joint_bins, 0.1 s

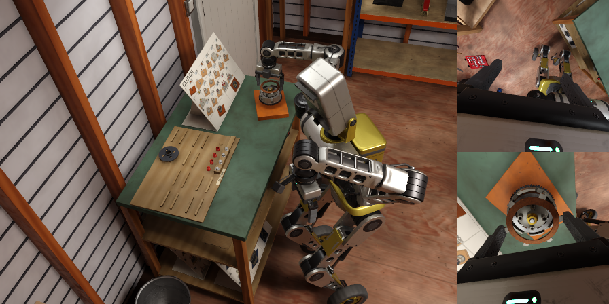R joints 83 139 -85 107 95 -90 99, 70 -601 135, -1 1 -100, -75 66 1, 107. L joints 7 143 28 94 -30 109 -154, 283 287 466, 0 0 -100, 0 -100 0, 110. Torso joints 366. Base. Camera 595 954 1527, -12 -65 -75, -95 28 -10

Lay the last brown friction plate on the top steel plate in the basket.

129 128 125 128 127 130 128 245 128 128 128 128 128 128 128 255 128 128 128 128
